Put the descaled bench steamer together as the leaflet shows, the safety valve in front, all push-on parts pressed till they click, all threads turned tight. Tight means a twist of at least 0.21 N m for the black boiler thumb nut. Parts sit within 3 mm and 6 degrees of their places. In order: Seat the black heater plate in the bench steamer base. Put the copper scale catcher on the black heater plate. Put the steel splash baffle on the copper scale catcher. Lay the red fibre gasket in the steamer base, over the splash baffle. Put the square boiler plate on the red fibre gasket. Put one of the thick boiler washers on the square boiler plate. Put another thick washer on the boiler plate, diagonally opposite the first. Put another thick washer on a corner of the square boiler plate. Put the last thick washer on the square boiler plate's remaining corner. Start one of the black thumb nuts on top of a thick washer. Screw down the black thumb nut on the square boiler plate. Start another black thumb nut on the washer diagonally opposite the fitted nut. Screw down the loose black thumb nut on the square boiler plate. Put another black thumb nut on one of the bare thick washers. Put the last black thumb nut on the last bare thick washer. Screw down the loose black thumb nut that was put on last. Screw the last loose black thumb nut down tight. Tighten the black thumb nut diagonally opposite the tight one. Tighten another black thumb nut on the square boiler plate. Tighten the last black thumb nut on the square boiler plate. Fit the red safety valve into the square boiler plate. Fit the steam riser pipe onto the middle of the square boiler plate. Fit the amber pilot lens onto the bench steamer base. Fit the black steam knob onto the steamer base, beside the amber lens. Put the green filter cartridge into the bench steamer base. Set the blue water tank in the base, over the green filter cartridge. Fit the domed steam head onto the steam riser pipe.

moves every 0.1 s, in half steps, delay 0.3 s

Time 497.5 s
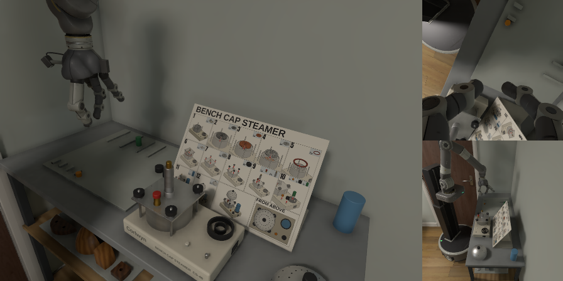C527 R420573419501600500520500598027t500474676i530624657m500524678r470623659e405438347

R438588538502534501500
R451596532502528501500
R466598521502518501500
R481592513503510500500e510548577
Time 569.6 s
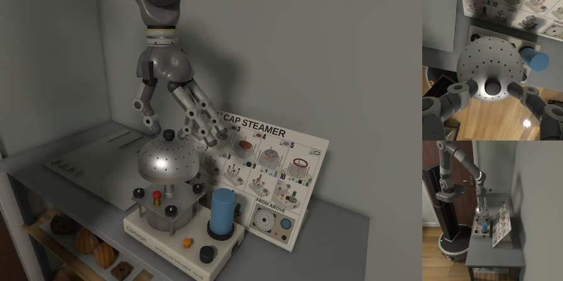C527 R482559380506600498593494463044t500465675i530619662m500533678r470618662e407437338

R463460561502500504500
R458464567503500505500
R459470565502500507500
R464476556
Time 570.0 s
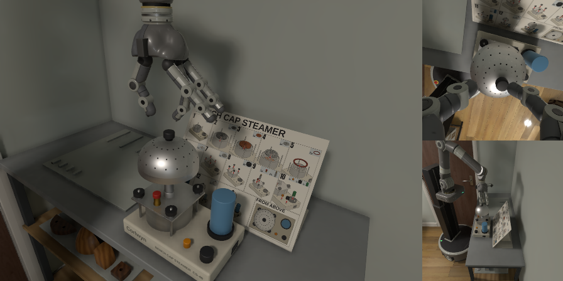C527 R478551388505600498593495462045t500465675i530624658m500533678r470625657e404436338

R469484548502500504500
R477494536
R485500524
R492502512
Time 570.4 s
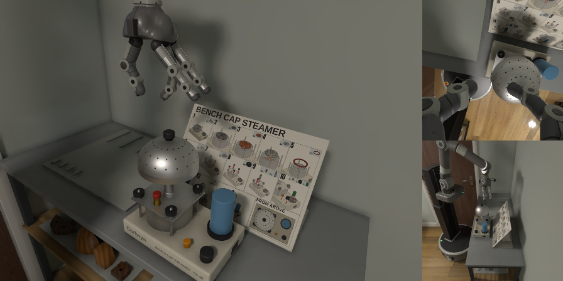C527 R469545401502600499593498462045t500465675i530624658m500533678r470624658e402436340

R497502503502498501500
hold
R501500498
hold
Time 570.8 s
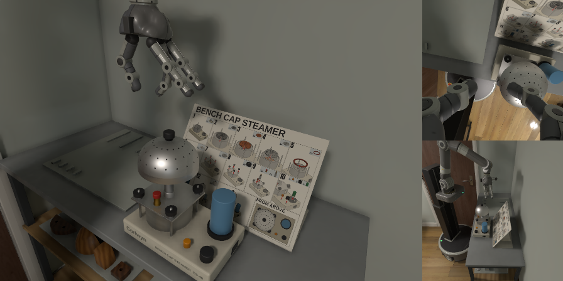C527 R466544406500600500593500463045t500465675i530624658m500533678r470624658e403437341

hold
hold
hold
hold
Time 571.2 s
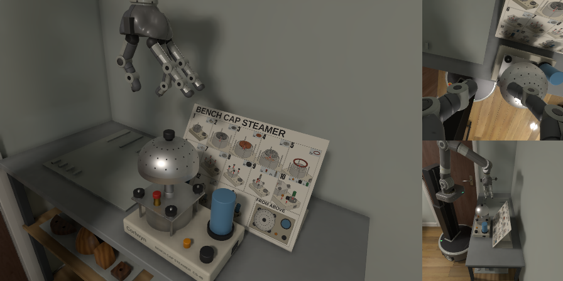C527 R467545406500600500593500463045t500465675i530624658m500533678r470624658e403437341

hold
hold
hold
hold
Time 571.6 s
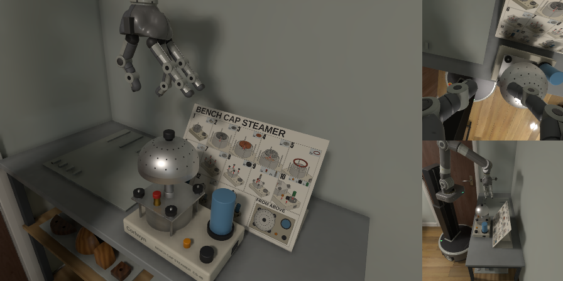C527 R467545406500600500593500463045t500465675i530624658m500533678r470624658e403437341

hold
hold
hold
hold
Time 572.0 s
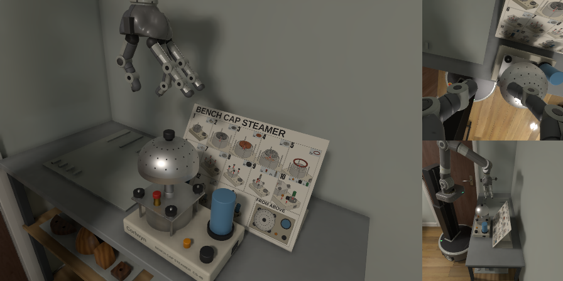C527 R467545406500600500593500463045t500465675i530624658m500533678r470624658e403437341

done
